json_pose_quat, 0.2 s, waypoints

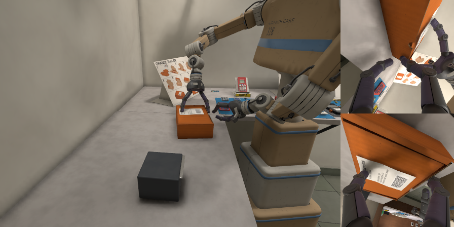R 374 -138 71, 6 42 -91, -96 -23 -17, 125, tips 0 -71 146, 0 71 146. L 276 -107 58, 58 -68 -44, 57 -4 82, 16, tips 0 16 146, 0 -16 146. Base. Camera 564 726 412, -7 -92 -38, -100 8 -1
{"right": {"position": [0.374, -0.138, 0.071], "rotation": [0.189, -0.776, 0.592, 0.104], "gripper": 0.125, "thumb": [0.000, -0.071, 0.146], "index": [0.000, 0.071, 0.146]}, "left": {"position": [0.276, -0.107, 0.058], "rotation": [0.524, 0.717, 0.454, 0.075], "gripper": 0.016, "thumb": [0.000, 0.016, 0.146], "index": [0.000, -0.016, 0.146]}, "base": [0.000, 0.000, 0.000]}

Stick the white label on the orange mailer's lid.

{"right": {"position": [0.372, -0.139, 0.067], "rotation": [0.174, -0.776, 0.595, 0.114], "gripper": 0.110, "thumb": [0.000, -0.059, 0.150], "index": [0.000, 0.070, 0.147]}, "left": {"position": [0.281, -0.106, 0.056], "index": [0.000, -0.017, 0.147]}, "base": [0.000, 0.000, 0.001]}
